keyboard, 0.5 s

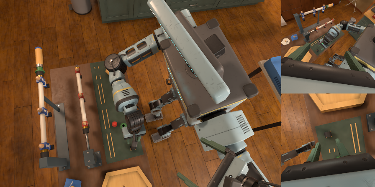R 49 980 111, 3 94 -34, -97 -6 -24, 47. L 200 519 9, -56 66 51, 62 -8 78, 110. Base. Camera 1075, 8 93 37, 100 -9 0

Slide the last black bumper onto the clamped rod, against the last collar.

R> d1 f22 s11
